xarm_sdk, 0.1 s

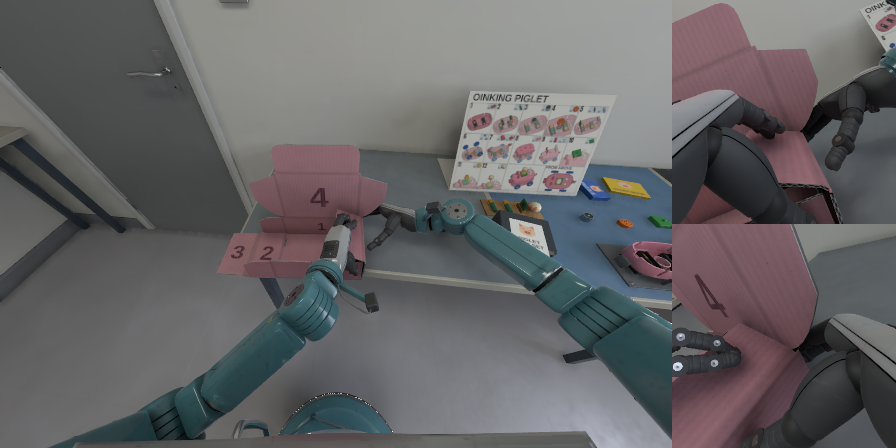R 533 -76 825, -38 83 -40, 92 35 -14, 87, tips 15 -3 124, 21 99 125, 4 98 125. L 478 -48 846, 48 -40 -78, -87 -7 -50, 96, tips 13 15 121, 21 -103 125, 5 -107 125. Base. Camera 176 -1 1283, 64 -1 -76, -2 -100 0
right.set_servo_cartesian([533.2, -76.1, 825.0, -161.0, -64.6, 93.7])
right.set_gripper_position(772)
right.move_thumb(15.0, -3.4, 124.1)
right.move_index(20.8, 99.1, 124.7)
right.move_middle(3.8, 98.5, 125.1)
left.set_servo_cartesian([478.3, -48.4, 846.0, -147.6, -22.3, -99.2])
left.set_gripper_position(850)
left.move_thumb(12.9, 15.5, 121.5)
left.move_index(20.7, -102.7, 125.2)
left.move_middle(5.4, -106.8, 124.7)
base.move(0.0, 0.0, 0.0)

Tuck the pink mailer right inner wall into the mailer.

right.set_servo_cartesian([528.4, -75.3, 823.3, -160.1, -64.6, 93.7])
right.set_gripper_position(631)
right.move_thumb(15.1, -3.0, 124.6)
right.move_index(20.9, 85.8, 126.6)
right.move_middle(4.6, 85.6, 125.1)
left.set_servo_cartesian([488.1, -41.2, 840.0, -155.4, -27.9, -92.6])
left.set_gripper_position(811)
left.move_thumb(13.4, 5.1, 123.9)
left.move_index(20.8, -106.1, 123.6)
left.move_middle(2.0, -105.6, 125.7)
base.move(0.0, -0.1, 0.0)
